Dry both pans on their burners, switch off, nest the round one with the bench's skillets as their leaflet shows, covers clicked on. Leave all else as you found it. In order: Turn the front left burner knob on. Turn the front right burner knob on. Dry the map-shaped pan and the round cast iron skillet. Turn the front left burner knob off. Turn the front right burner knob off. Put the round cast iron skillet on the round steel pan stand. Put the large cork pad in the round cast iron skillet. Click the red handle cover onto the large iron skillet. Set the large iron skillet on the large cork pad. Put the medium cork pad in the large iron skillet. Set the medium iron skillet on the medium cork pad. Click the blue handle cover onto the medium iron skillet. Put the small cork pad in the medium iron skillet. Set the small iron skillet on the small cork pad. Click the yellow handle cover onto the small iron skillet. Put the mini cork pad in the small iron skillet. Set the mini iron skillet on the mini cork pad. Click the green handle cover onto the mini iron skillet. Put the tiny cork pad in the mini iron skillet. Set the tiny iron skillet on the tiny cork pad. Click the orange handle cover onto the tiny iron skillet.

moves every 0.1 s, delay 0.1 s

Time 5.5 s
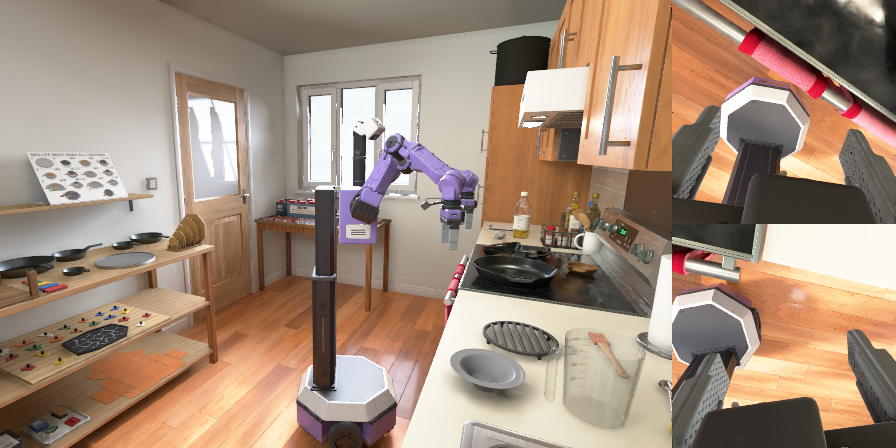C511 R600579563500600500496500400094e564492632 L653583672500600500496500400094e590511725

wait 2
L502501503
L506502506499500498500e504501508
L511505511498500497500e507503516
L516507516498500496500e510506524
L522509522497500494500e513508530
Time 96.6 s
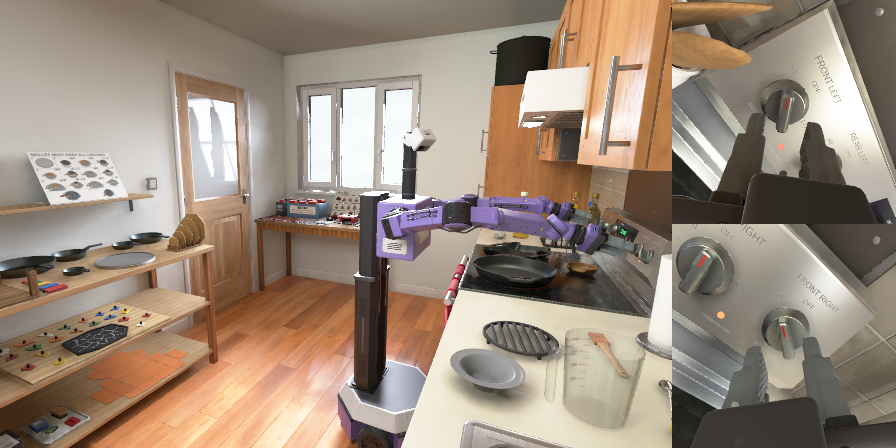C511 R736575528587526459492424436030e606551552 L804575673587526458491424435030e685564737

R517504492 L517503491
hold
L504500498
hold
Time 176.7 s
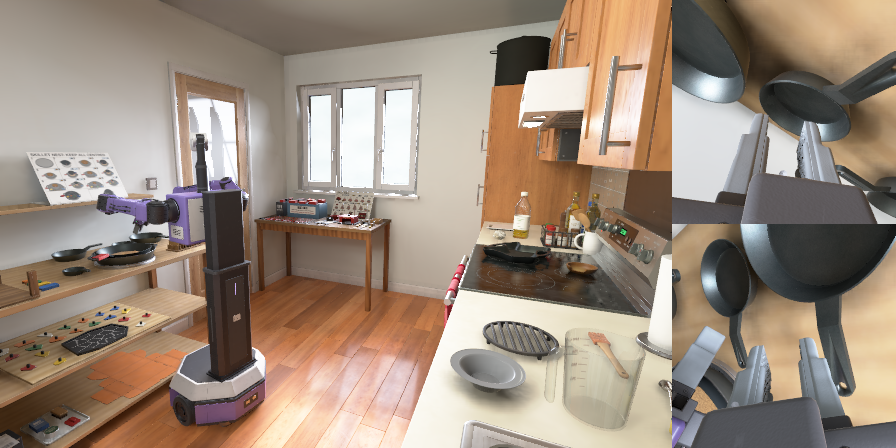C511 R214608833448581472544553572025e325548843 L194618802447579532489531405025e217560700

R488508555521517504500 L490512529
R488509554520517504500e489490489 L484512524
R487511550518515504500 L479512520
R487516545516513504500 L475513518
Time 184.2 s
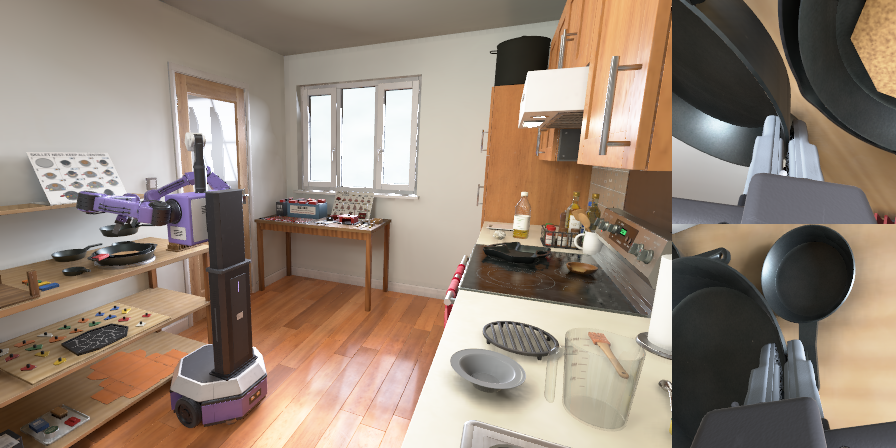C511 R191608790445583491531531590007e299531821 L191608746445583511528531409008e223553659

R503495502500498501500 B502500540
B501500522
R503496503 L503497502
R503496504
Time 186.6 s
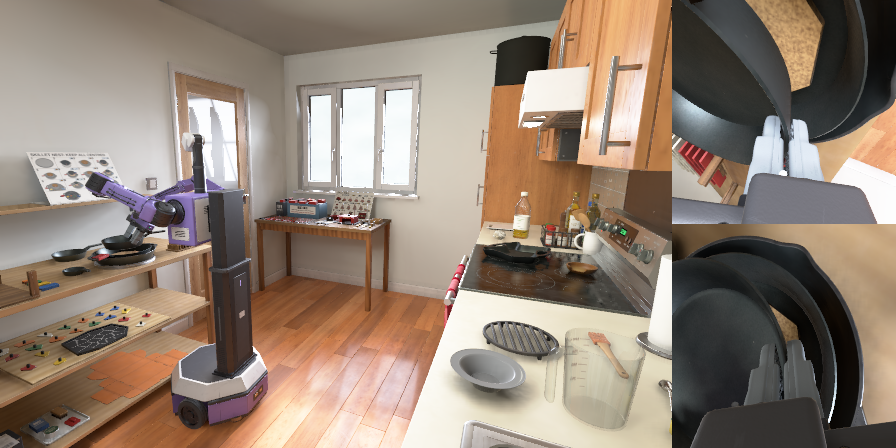C511 R205618751464582456464531588007e286543825 L234618717451583472581531450008e235534663

R503527498 L505527499
R502522500 L504522499
R502515501 L503515500
R502509501 L502510500
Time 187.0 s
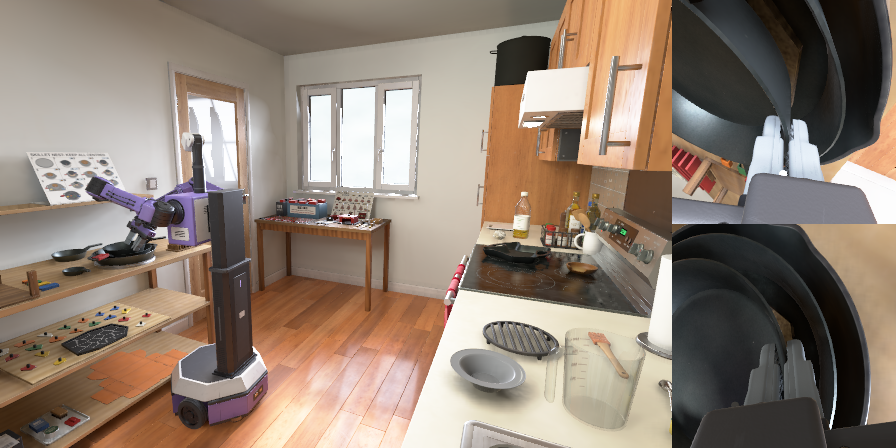C511 R205626750465582456463531588007e283547824 L234626717452583472582531451008e232538666

R501504501 L502505500
hold
R501499501500498500500
hold
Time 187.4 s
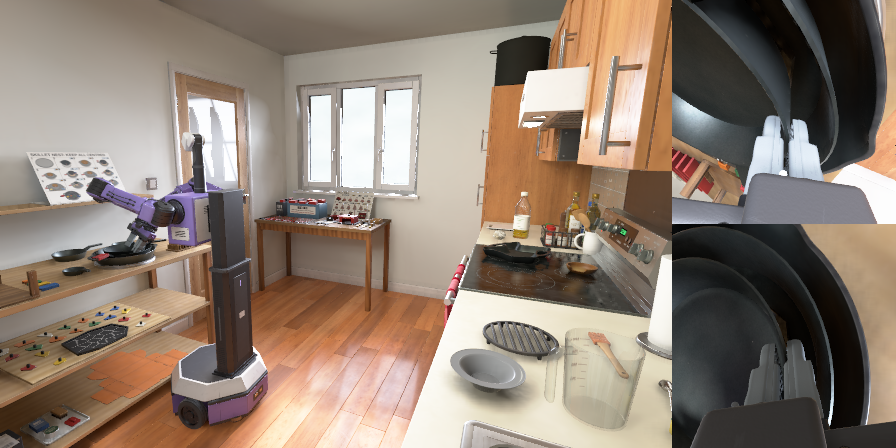C511 R205628750464582456463531588007e283547824 L235628717452583471582531451008e231539667

hold
hold
R501500500500498500511 L501500499500502500511
hold
hold
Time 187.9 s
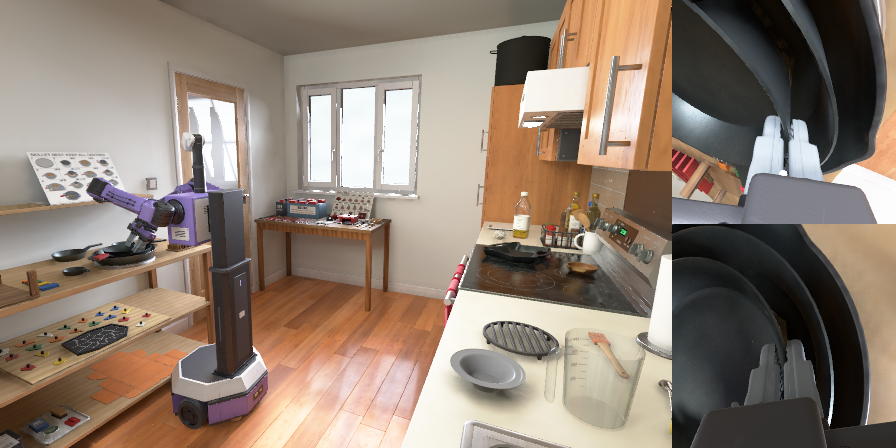C511 R205627750465582455462531587018e283548825 L235628717451582471581531450019e231539667

hold
R500500501500500500500 L500499500
R499493502 L503489499
R498485504 L506477497
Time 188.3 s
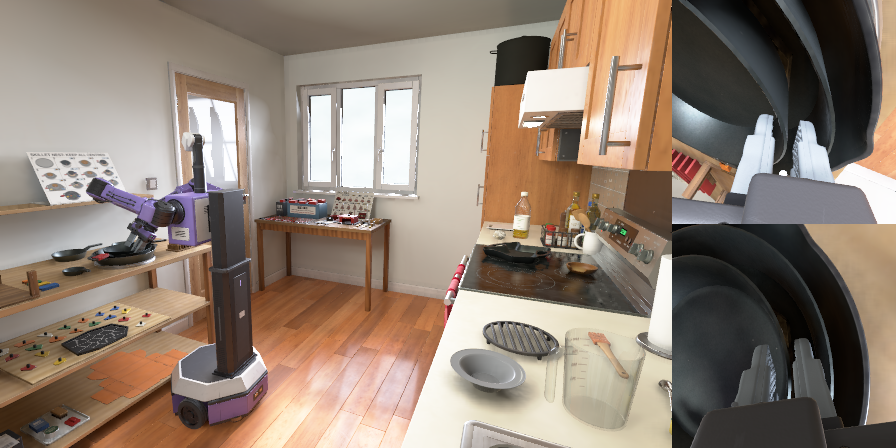C511 R205628750465582455461531587018e283548825 L235628717451583472581531450019e231539667

R498476505e507495507 L507465496e512479485
R499472506 L504459495501500499500e514479477
R500469507500499500500 L494462491503499495500e511492458
R503470508501498500500 L483470486506499489500
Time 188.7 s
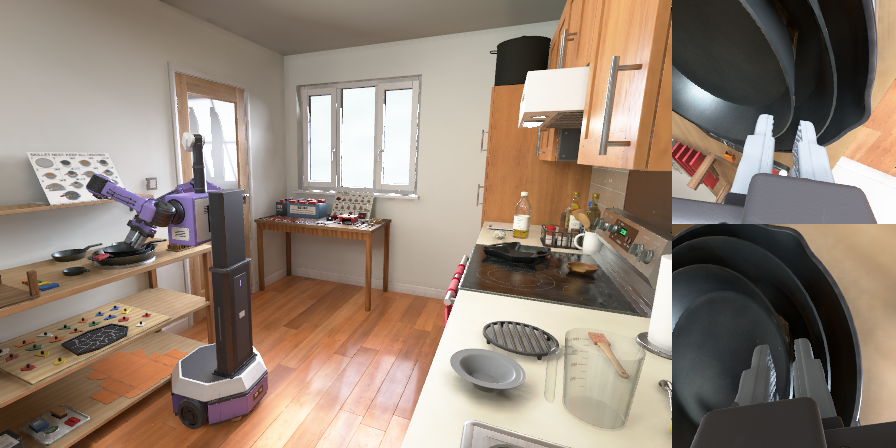C511 R205622752465582455462531587018e285547826 L236619716451583472581531450019e234534663

R509472512503495500500 L472479480509499484500
R517476516505492500500 L466486476511499481500
R524480521507489500500 L463489473512499479500
R529484526508487500500 L462491472513499479500
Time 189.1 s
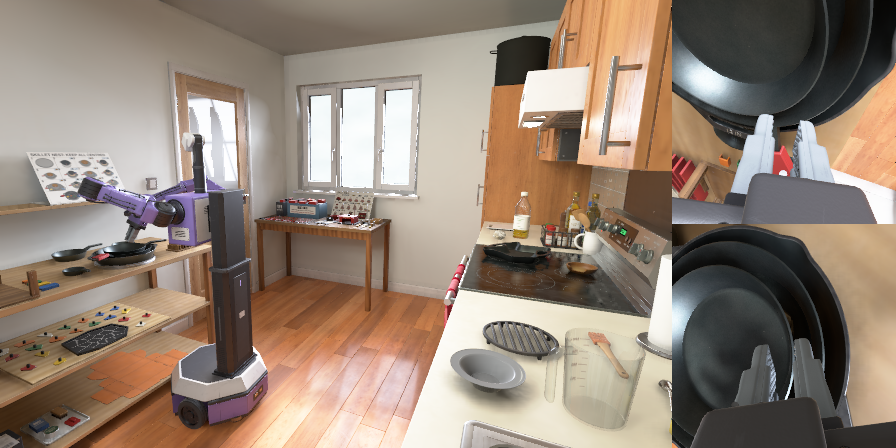C511 R207613755467583456458529586018e289543830 L230611711464591479585523452019e237539643

R533487529509485500500 L463492470513498480500
R534488531510485500500e527496522 L464493467512498481500
R535489531510484500500 L466494462510499484500
R535489532510484500500 L468496457508499487500
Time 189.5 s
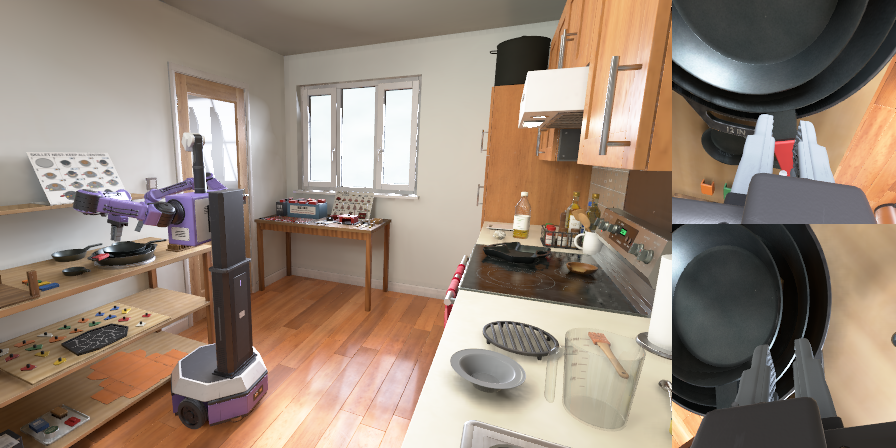C511 R216608764472587459446521581018e297541836 L218608702486599492589509456019e244549625

R536489532510484500500 L472500449506499490500
R535489532510484500500 L475503442
R536489532510485500500 L478505435502500497500
R535489532511485500500e530500516 L479507431
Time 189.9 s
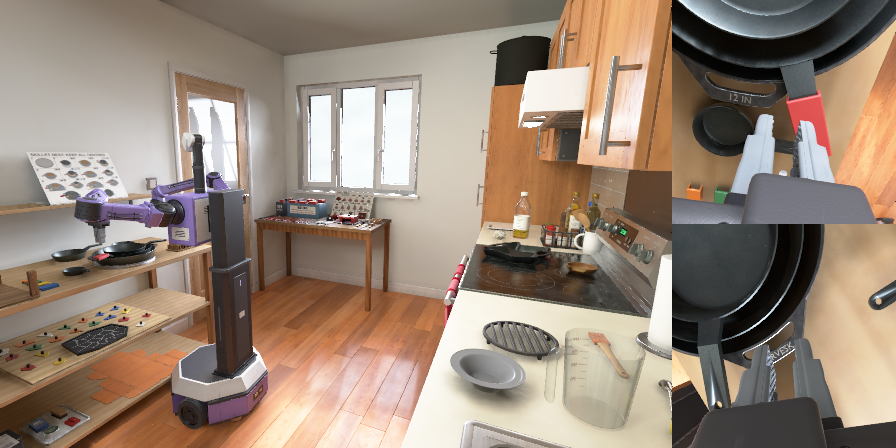C511 R227605774478591464433512573018e306540842 L208608687499600499590501457019e251556615

R535490532511484499500 L480508428
R535490532511484499500 L481509428
R535490533510484499500 L481509428
R533490531510485500500 L481510429
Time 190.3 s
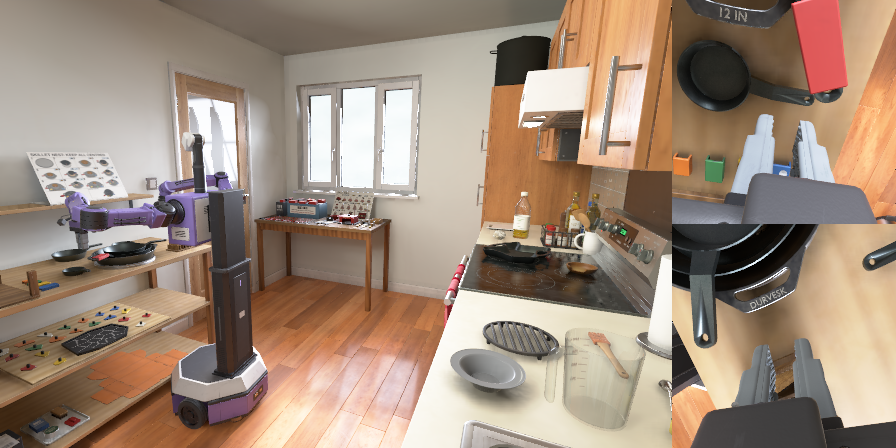C511 R238601784483594471421505562018e316540847 L202610665500600501590501457019e262564607

R524492523507489500500 L482513432
R514496513 L482518437
R506499506502497499500 L482524445
L482531452
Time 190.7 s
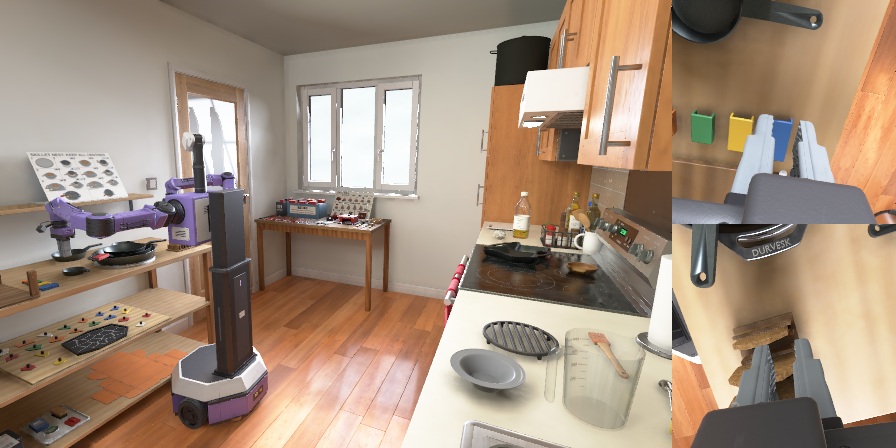C511 R247598792486596477414499551018e324541850 L195614642500600501590501457019e269570603

L483536459
L485537464
L489528475
hold
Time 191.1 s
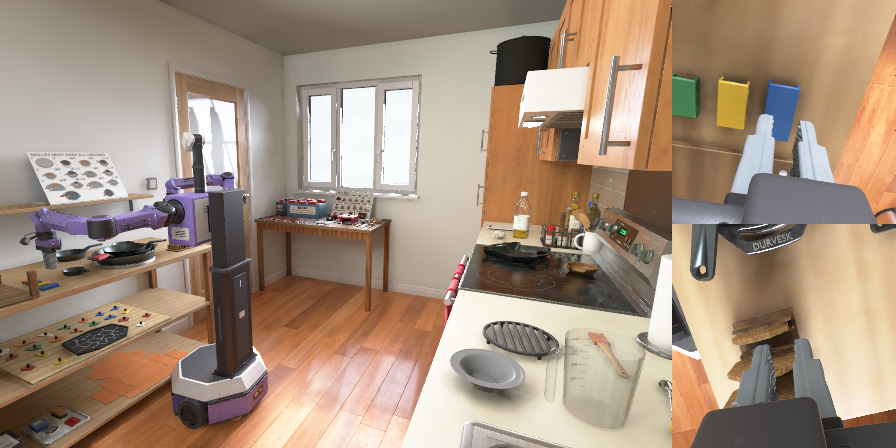C511 R247598792487597477414500550018e324541850 L191624630500600501590500457019e270571602

hold
hold
hold
hold
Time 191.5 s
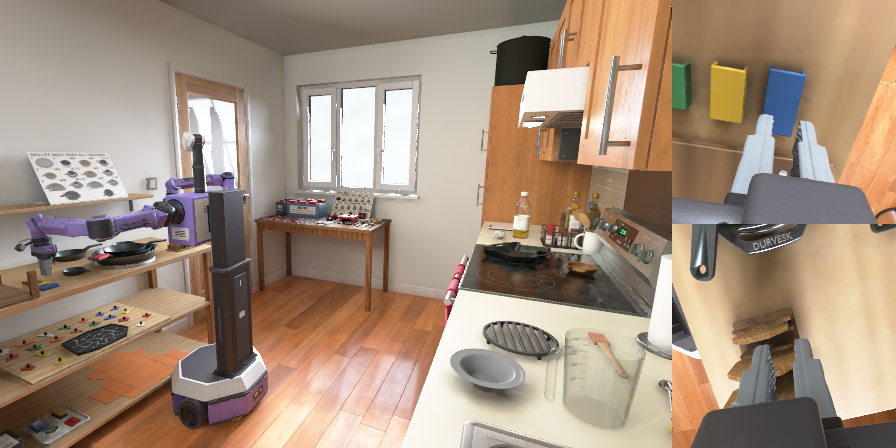C511 R247598792487597478414500550018e324541850 L189628627500600500590500457019e270571603

hold
hold
hold
R501500501
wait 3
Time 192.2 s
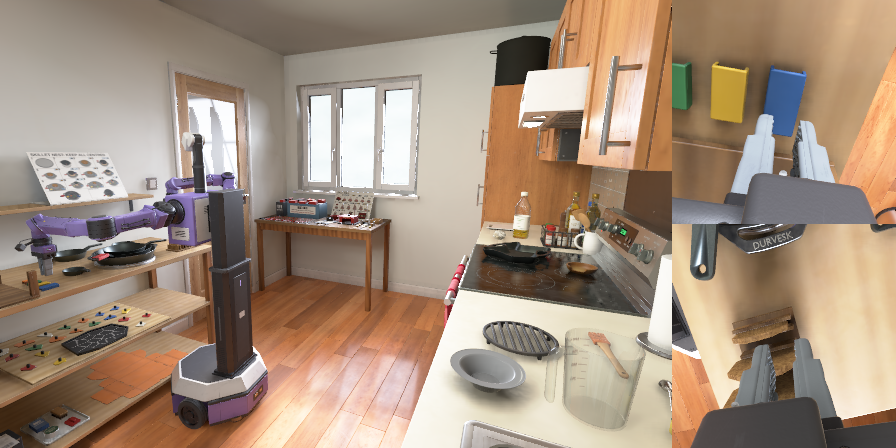C511 R247598792487597477414500550018e325541850 L189628627499600500590500457019e270571603

hold
R500500500500500500526 L499508500500500499526
L499516500
L499523500
L499526500
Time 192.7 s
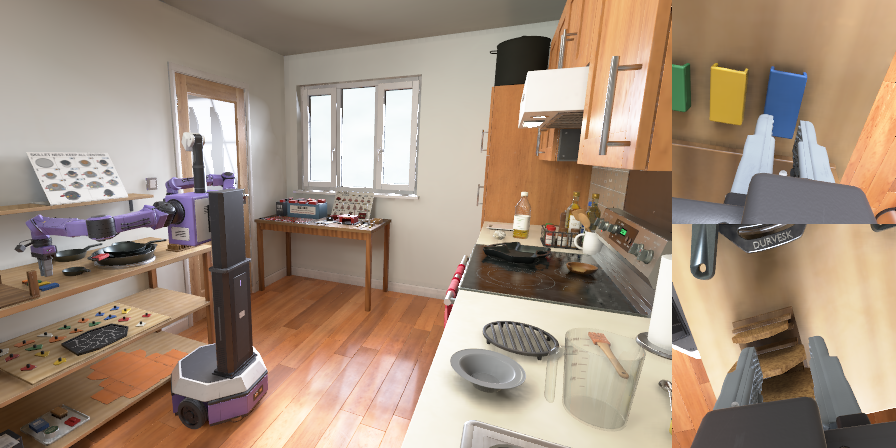C511 R247598792487597478414500550044e325541850 L189630627500600500590500457019e269571603

L499526500
L500525500
L500522500
L501520500
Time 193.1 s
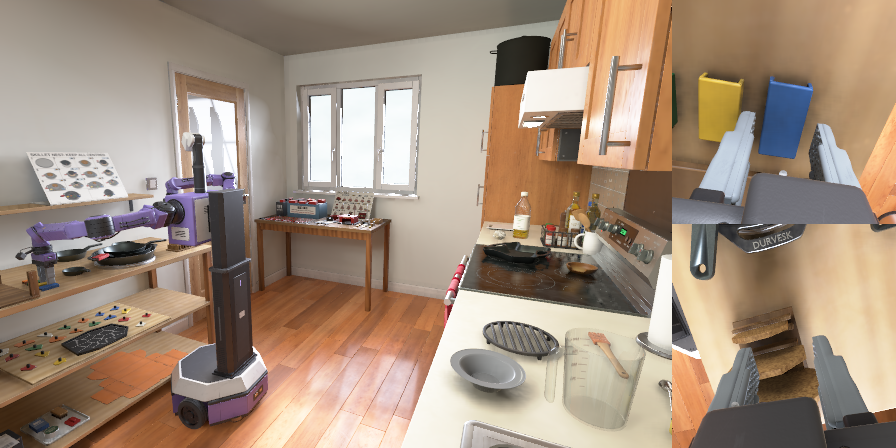C511 R247599792487597478414500550044e325541850 L188639627501600500590499457045e267571604

hold
L500507500
hold
hold
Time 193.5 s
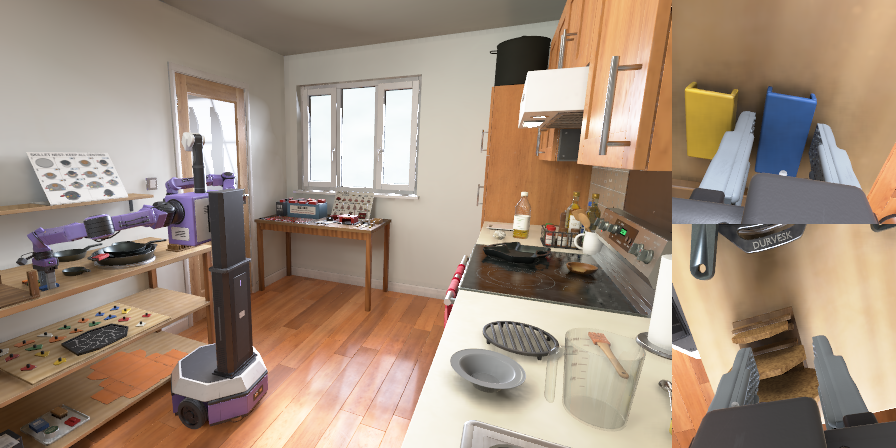C511 R247599792487597478414500550044e325541850 L188643627500600500590500457045e267571604

hold
L500500500500500500460
L500500500500500500460
L500500500500500500460
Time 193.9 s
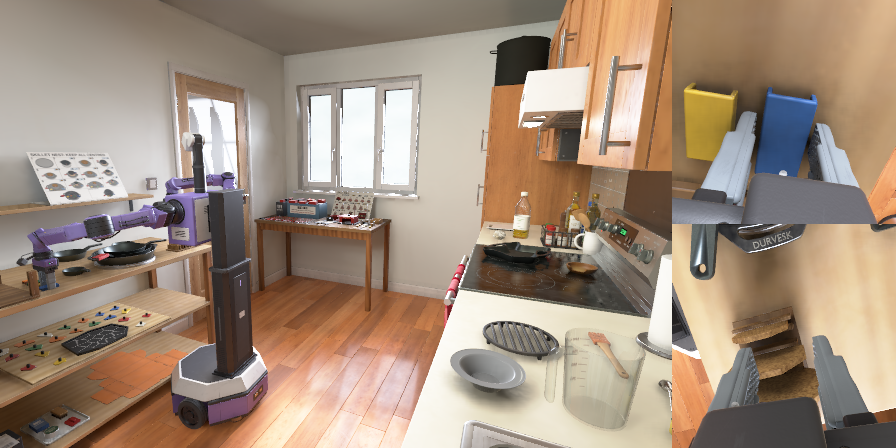C511 R247599792487597478414500550044e325541850 L188643627500600500590500457033e267571604

L500500500500500500490
L500498500500500500490
L501486500500500500490
L501472502500501500500
L504456508500505500500
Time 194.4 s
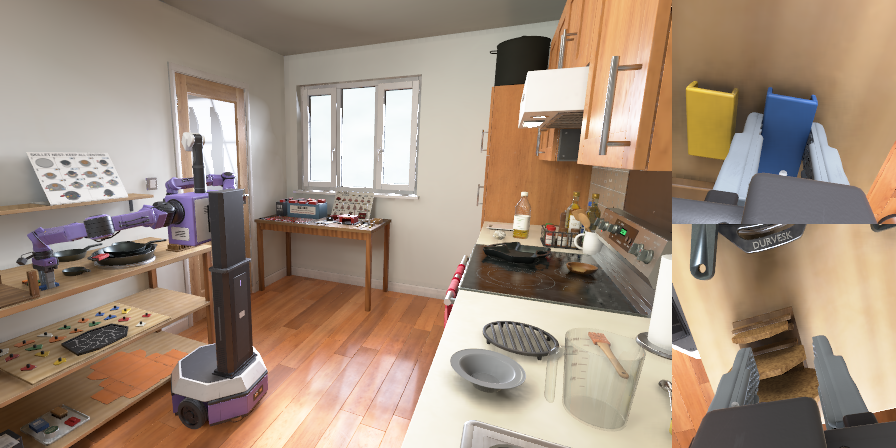C511 R247599792487597478414500550044e325541850 L189640627500600500590500457033e268571603

L506445514500509500500
L510440521500513500500
L513440527500514500500
L516448535500514499500
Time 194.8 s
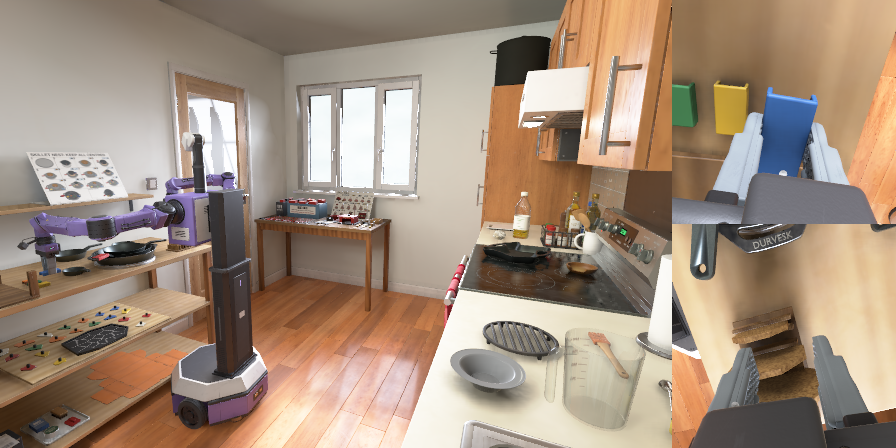C511 R247599792487597478414500550044e325541850 L191625631500600500586501449033e270571603

L519459543500512499500
L523473552500509499500
L526485560500507500500
L529493565500505499500
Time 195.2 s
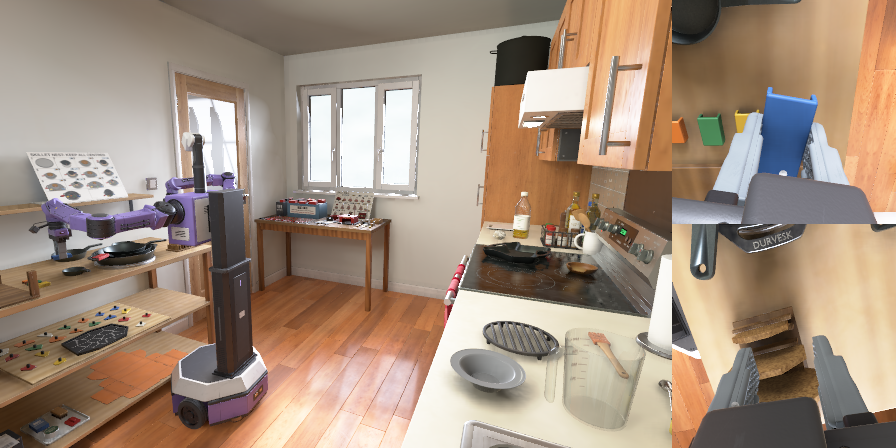C511 R247599792487597478414500550044e325541850 L196613645500600500579500439033e269570603

L530497567500504499500
L531499569500504499500
L531500569e475484514
L532501569501503500500e473485517
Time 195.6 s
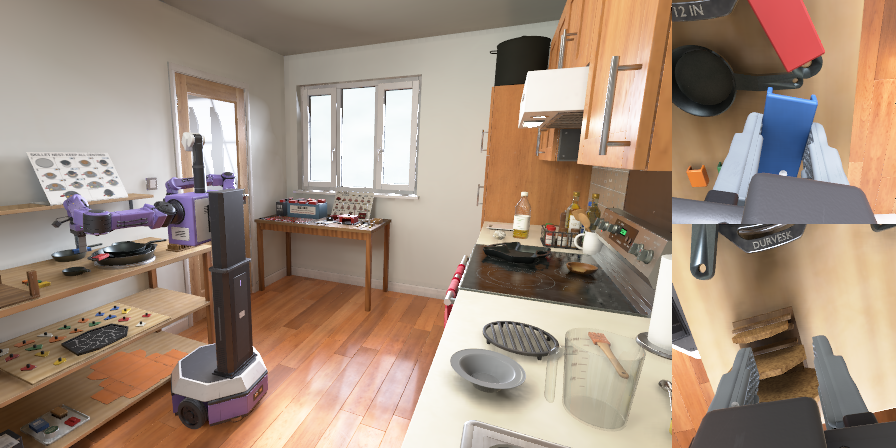C511 R247599792487597478414500550044e325541850 L205611665500600499576500435033e264566605

L532501569501503500500
L532500570501504500500
L532500570501504499500
L532500570501504499500
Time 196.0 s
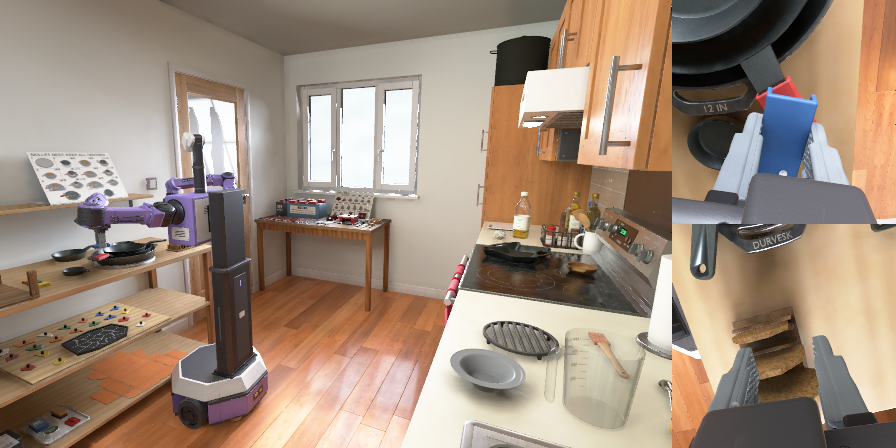C511 R247598792487597478414500550044e325541850 L215611686499600499574500433033e255561611

L532500570501503499500
L532501569501503500500
L532501569501504500500e465478556
L532500569501504500500
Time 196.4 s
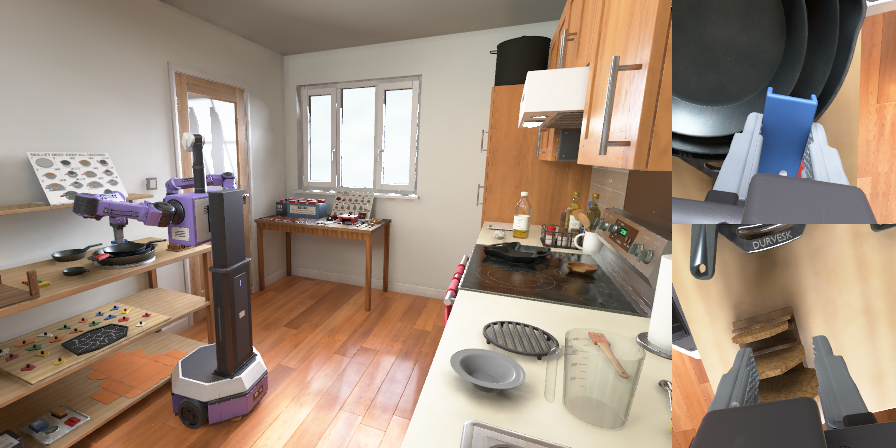C511 R247599792487597478414500550044e325541850 L225611708500600499572500430033e244552624

L532500570
L532500570501503500500
L532500570501503500500e480487570
L532500570501504500500
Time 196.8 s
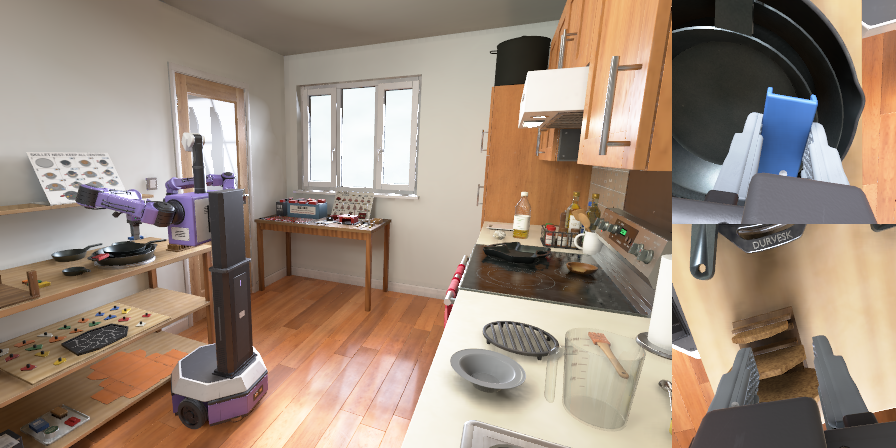C511 R247599792487597478414500550044e325541850 L235611731500600499569499427033e233543649

L531501569501504499500
L529504563
L525508554501503499500
L518515538e498507540
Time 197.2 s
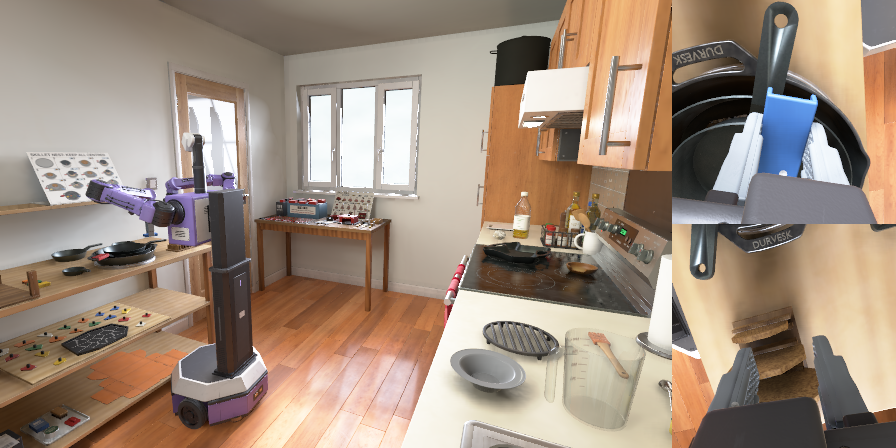C511 R247599792487597478414500550044e325541850 L243612749500600499566499425033e231541666

L511520522e497512525
L505517510
L502511504501500500500
hold
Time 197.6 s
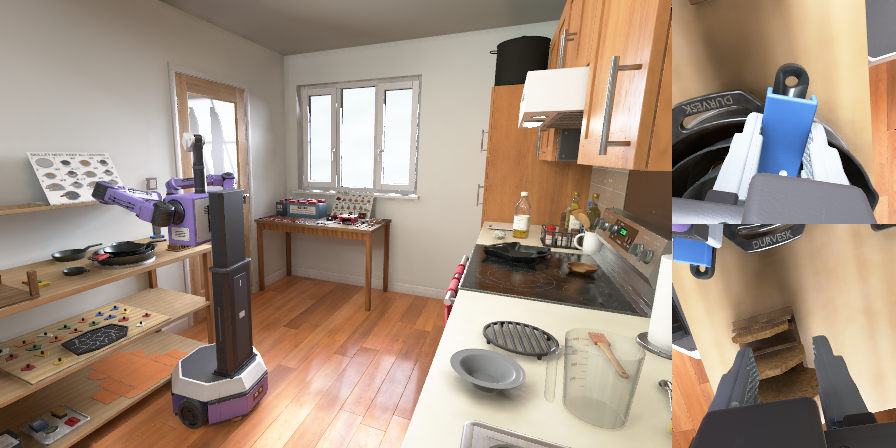C511 R247599792487597478414500550044e325541850 L247617757501600500565499424033e230544677

hold
hold
hold
L501503500
L501505500
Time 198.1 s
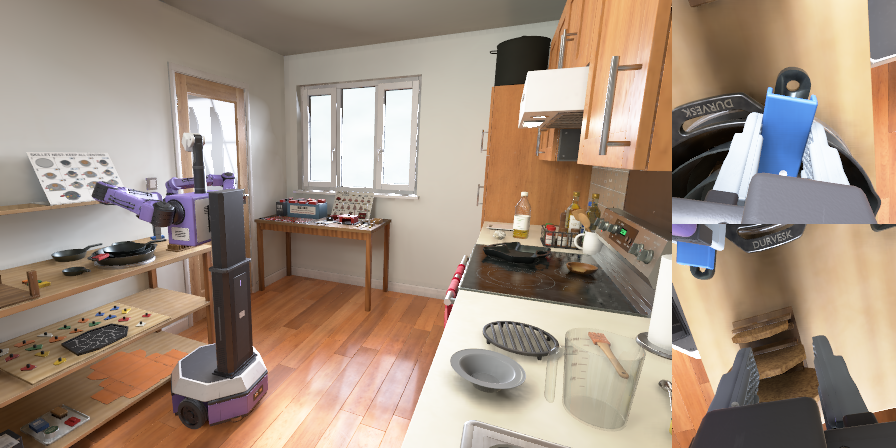C511 R247599792487597477414500550044e325541850 L247618757500600500565500424033e230544677

L501506500
L501507500
L501507500
L501507499
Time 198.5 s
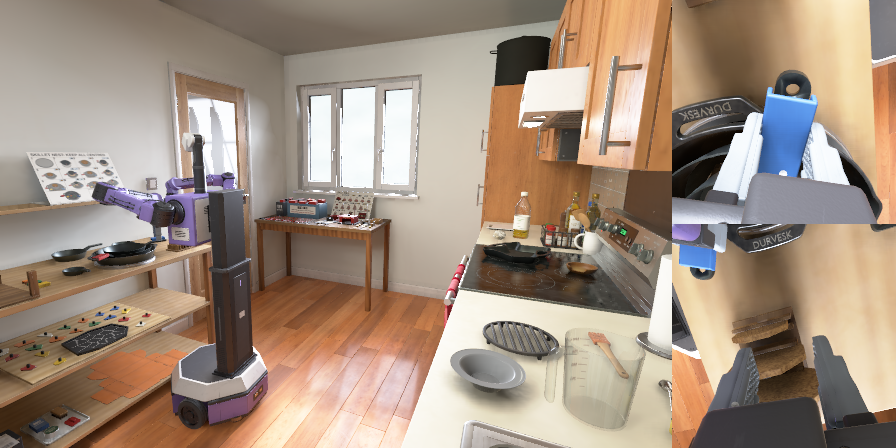C511 R247599792487597477414500550044e325541850 L247620757500600500565500424033e230545677

L500507500
L500507500
hold
hold
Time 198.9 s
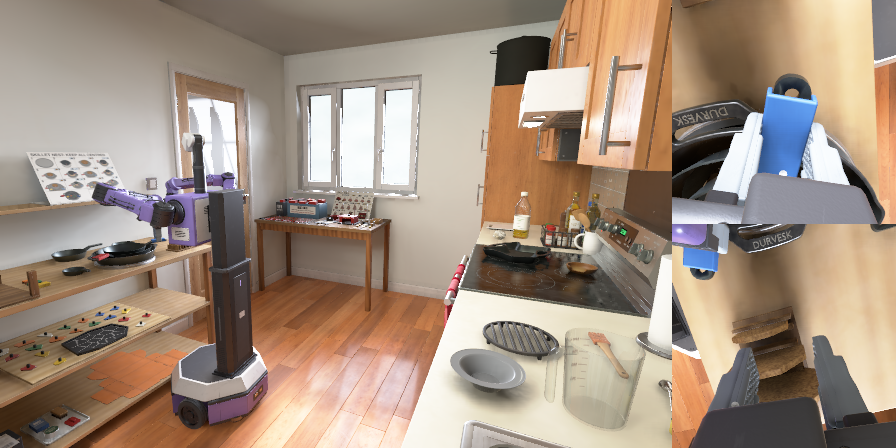C511 R247599792487597478414500550044e325541850 L247622757500600500565500424033e230546678

hold
hold
L500501500500500500511
hold
hold
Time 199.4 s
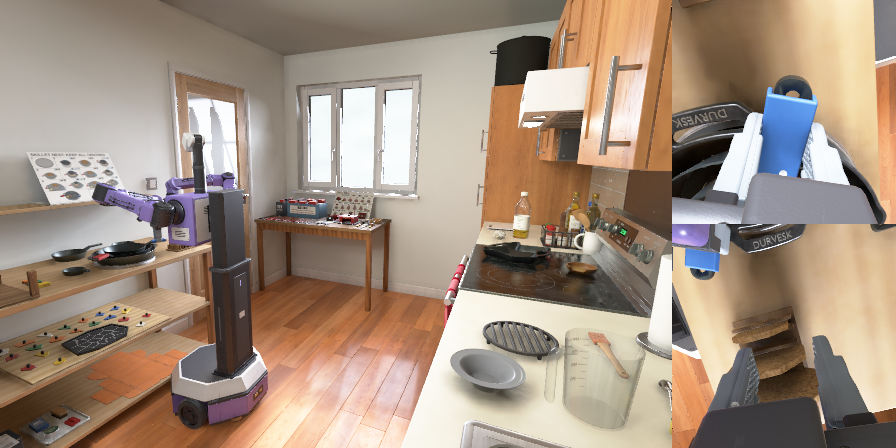C511 R247599792487597478414500550044e325541850 L247622757500600500565500424044e229546678

hold
L500493499
L500480499
L496472496501498499500e503489489
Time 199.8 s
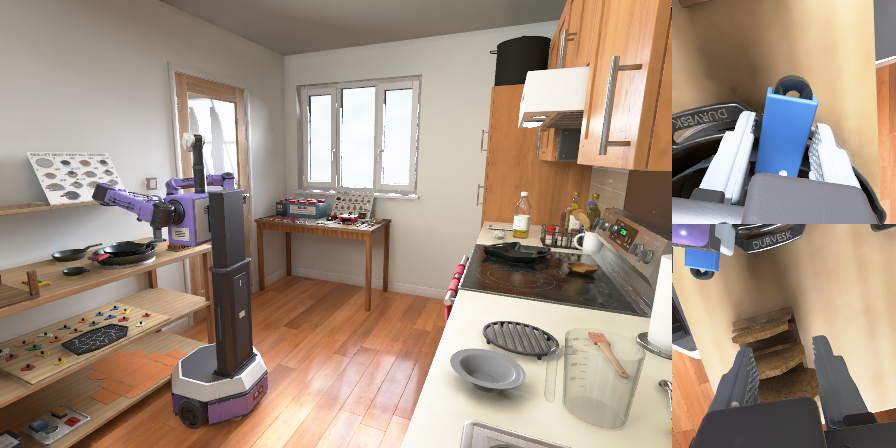C511 R247599792487597477414500550044e325541850 L247622757500600500565500424044e229546678

L489471490502495498500e502491481
R500501493501502499500 L478479480502490495500e499498467
R499503482503505498500 L466488470503485493500e498505455
R499505469505508496500 L457495462504481491500e499512447
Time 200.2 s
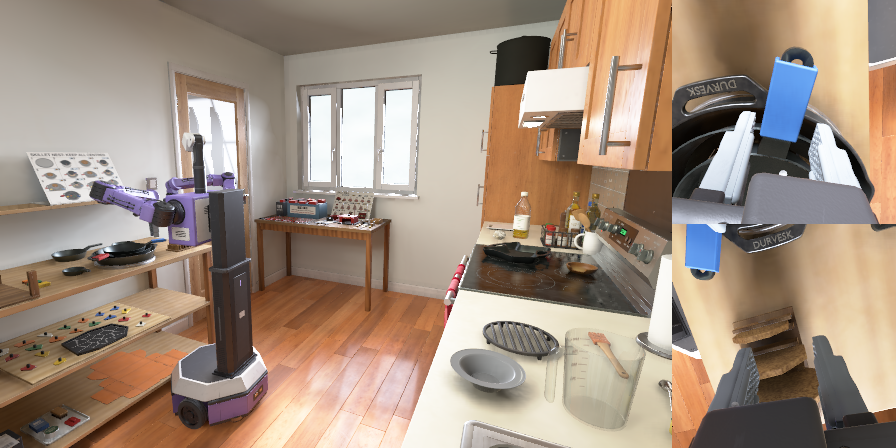C511 R247599791487597478415500552044e323540850 L242613752504600502571499430044e230543669

R499507458507511494500 L453500457505479490500e501516444
R500509450508512493500 L451501456505478489500e504517445
R501510447509513493500 L451502456505477489500e507517449
R501510447508514493500 L450502456504477489500e509516454
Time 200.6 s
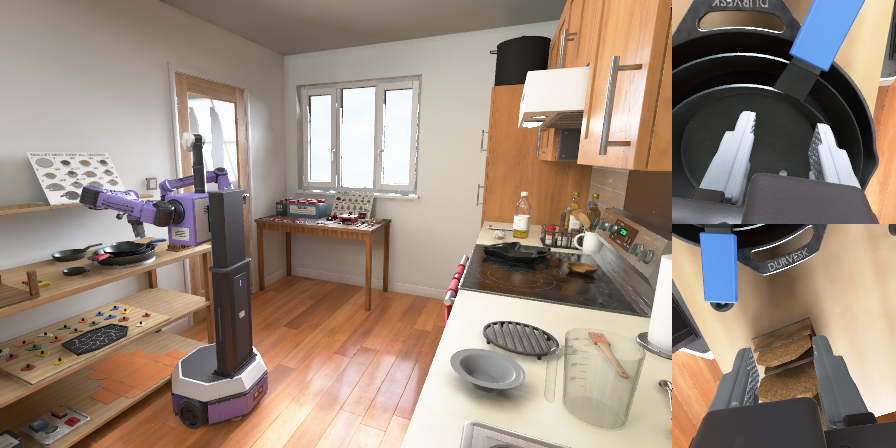C511 R247601779491599487420501561044e315533843 L229613741513599509584494446044e230547655

R501511449508514494500 L450502456504478490500e510517459
R501512453507513494500 L451503457504478490500e510516465
R501515459506511495500 L453505460505479490500
R500519468505508496500 L461512466504482492500
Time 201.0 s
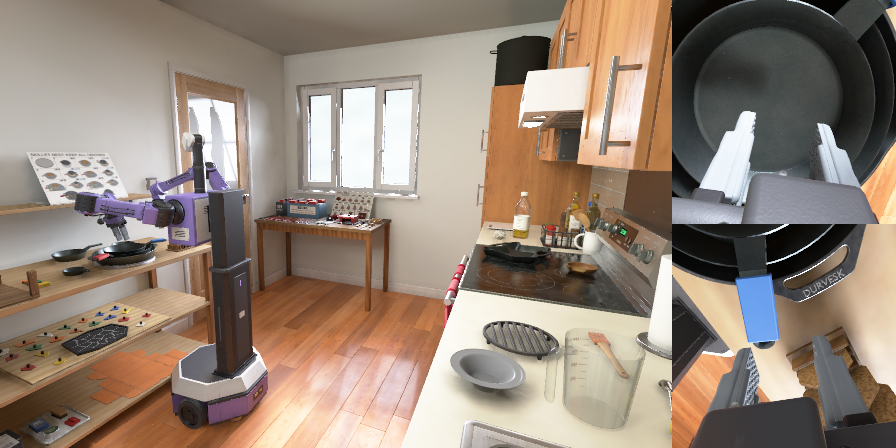C511 R247604763497600496430500572044e302525828 L213614728521596518593486467044e233552642

R500524480503505497500e478504478 L473522476503488494500
R500523490 L485525486501493497500
R501516497 L493520494
hold
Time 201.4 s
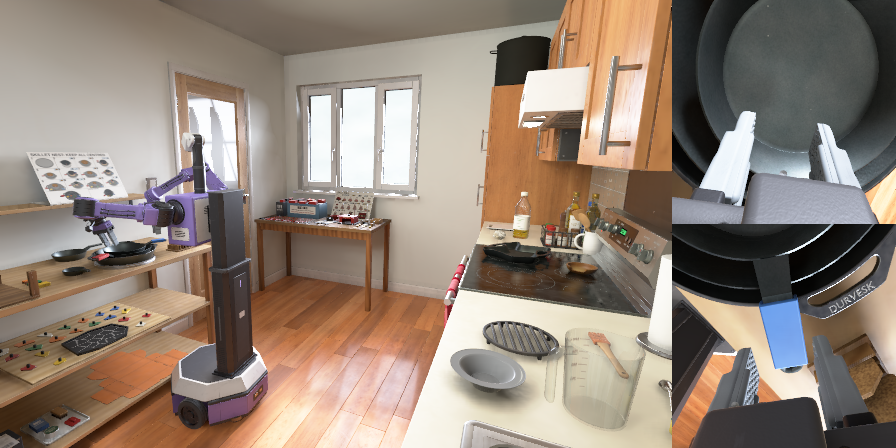C511 R247612756500600500435500576044e293525818 L204620720525594524596480479044e234557636

R501503500
hold
hold
hold
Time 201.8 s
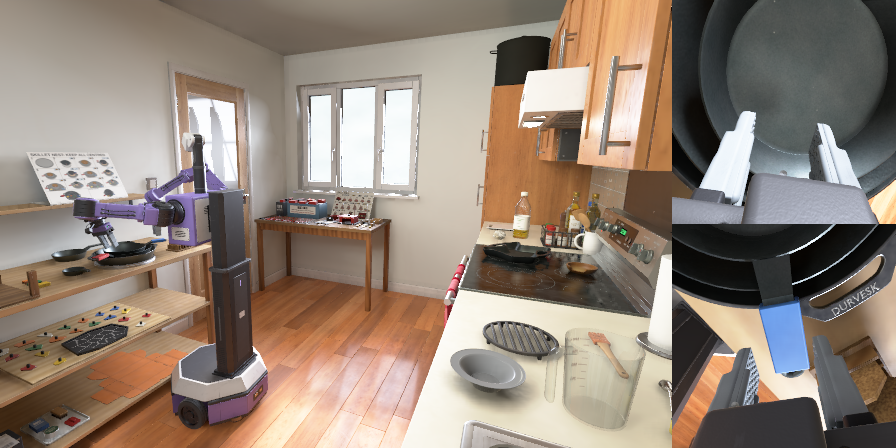C511 R247612756500600500435500576044e293525819 L204621720524594524596480480044e234558636

R500506501 L499511500500500500460
R500512501 L499521500500500500460
R501516501 L499528500500500500470
R500517501 L499528500
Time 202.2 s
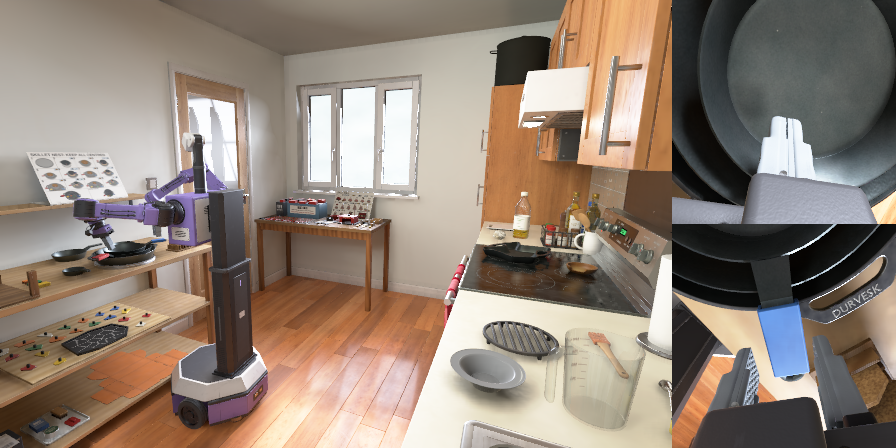C511 R247615757500600500435500576044e293525818 L204625720524594524596480480000e234558636

R500516501 L500523500
R501515501 L500518500
R501514500 L500514500
R501512500 L500511500
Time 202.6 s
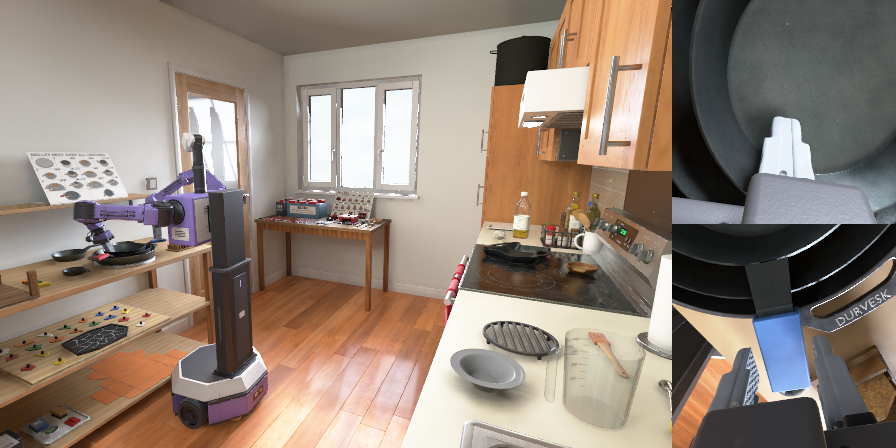C511 R247620757500600500435500576044e291527818 L203632720524594524596480480000e233561637

R500509500
L500508500
hold
hold
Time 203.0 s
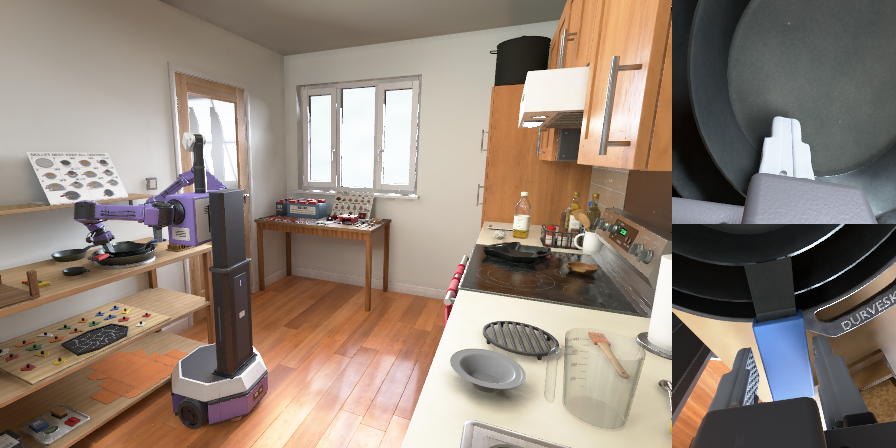C511 R247622757500600500435500576044e290528818 L203632720524594524596481480000e233561637

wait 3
R498500500
R497500500
hold
hold
R498501501
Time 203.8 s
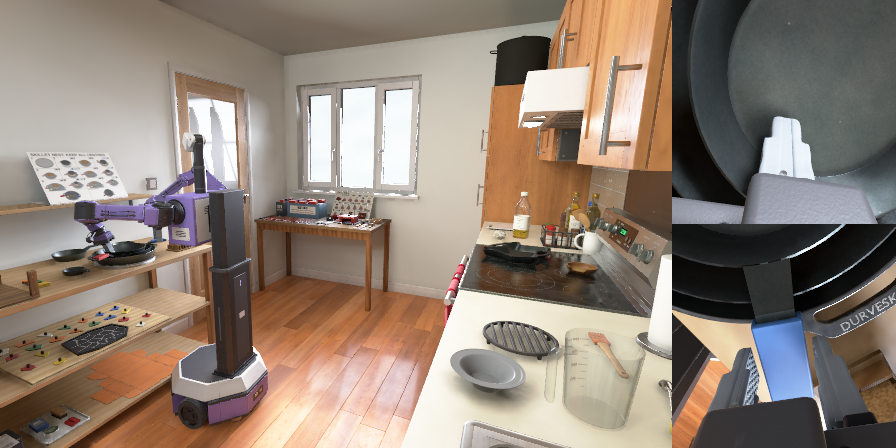C511 R247622757500600500435500576044e290528817 L203633720524594524596481480000e233561637

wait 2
R499501500500500500460
R499501500500500500460
R499500500500500500460
R498500500500500500490
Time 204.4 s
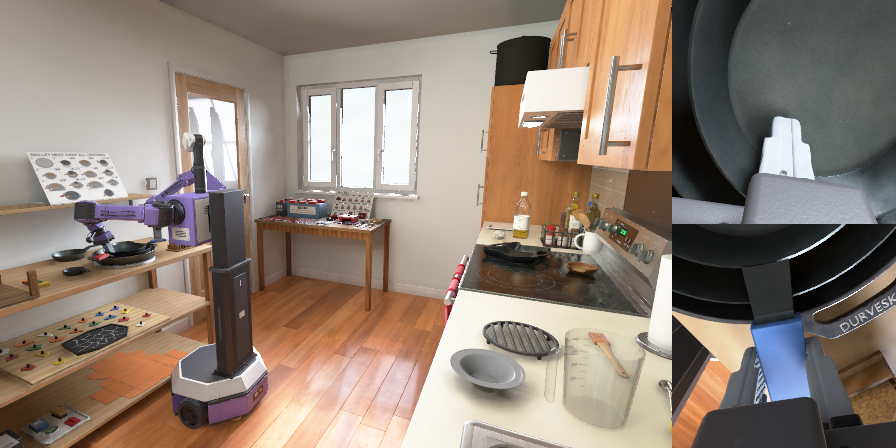C511 R247622757500600500435500576033e290528818 L203633720524594524596481480000e233561637

R498502500500500500490
R497504499500500500490e497505501
R497507499
R498510499
R498512500
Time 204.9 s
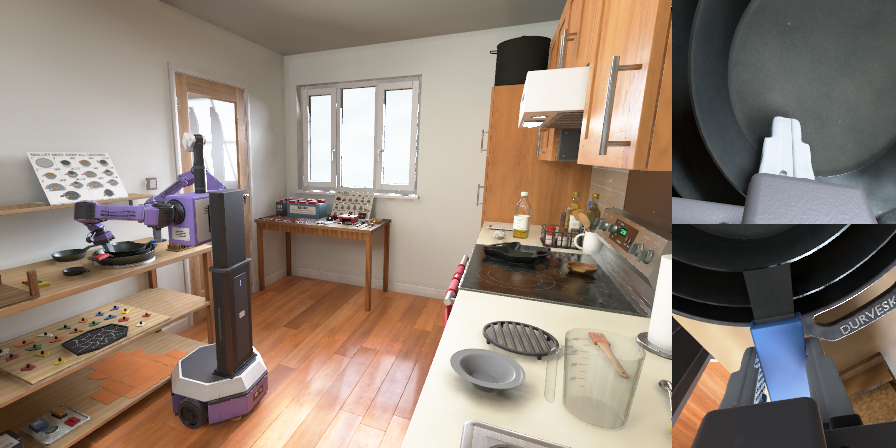C511 R247623757499600500435500576033e289529818 L203632720523594524596481480000e233561637

R498513500
R498512500
R498508500
R498504500
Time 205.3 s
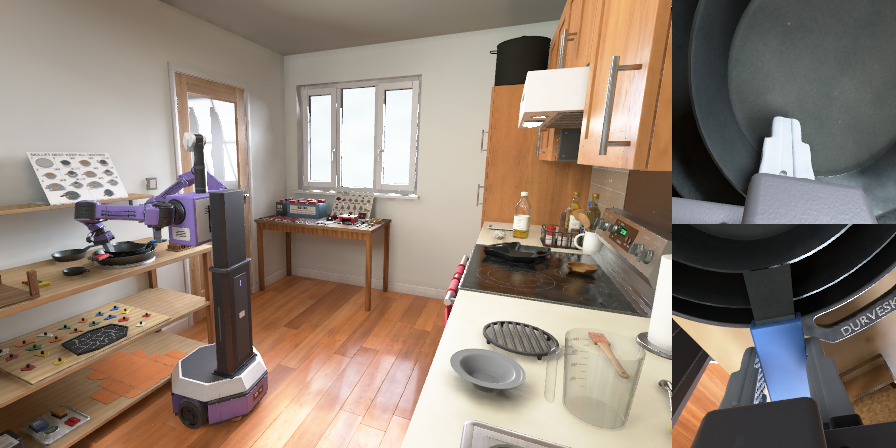C511 R247623757499600500435500576033e289529818 L203632720523594524596482480000e233561637

R498500500
R498497500
R499495500
R499494500
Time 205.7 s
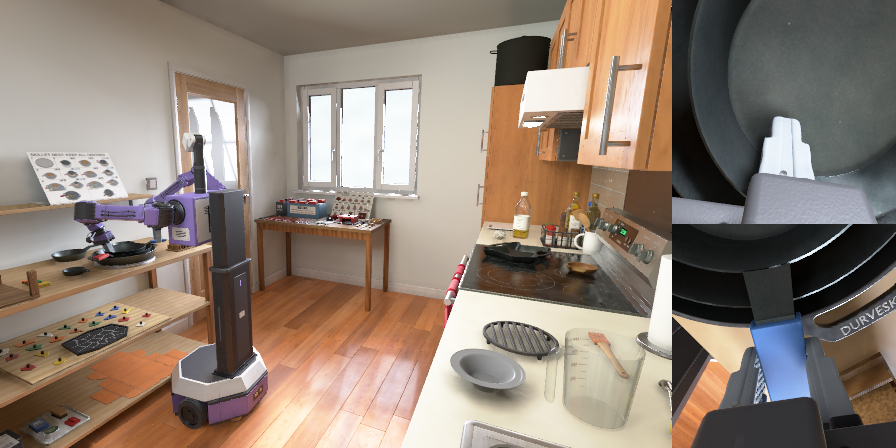C511 R247623757500600500435500576033e289529817 L203633720524594524596481480000e233561637

hold
hold
hold
hold
R499497501499499501511
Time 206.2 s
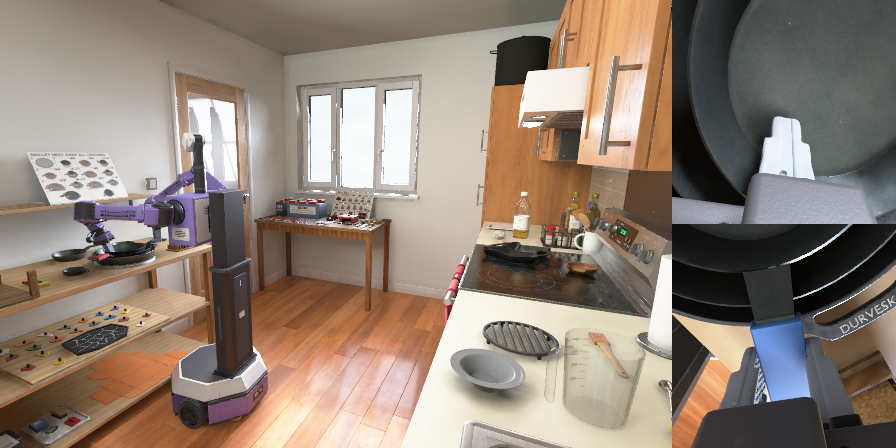C511 R247622756501600501435500576033e289528817 L203632720524594524596481480000e233561637

hold
L500508499
hold
R498494500 L500505499
